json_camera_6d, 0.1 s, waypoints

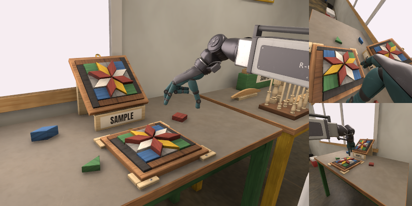R 96 1 827, -5 94 34, -98 -10 15, 93, tips 15 -10 122, 24 103 119, 6 105 123, -8 31 78, -18 32 70. Base. Camera 1281, 5 -94 -34
{"arm": {"position": [0.096, 0.001, 0.827], "rotation": [-0.174, 0.323, -0.930, -0.984, -0.102, 0.148], "gripper": 0.093, "thumb": [0.015, -0.010, 0.122], "index": [0.024, 0.103, 0.119], "middle": [0.006, 0.105, 0.123], "ring": [-0.008, 0.031, 0.078], "little": [-0.018, 0.032, 0.070]}, "base": [0.000, 0.000, 0.000]}

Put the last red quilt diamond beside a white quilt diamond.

{"done": true}
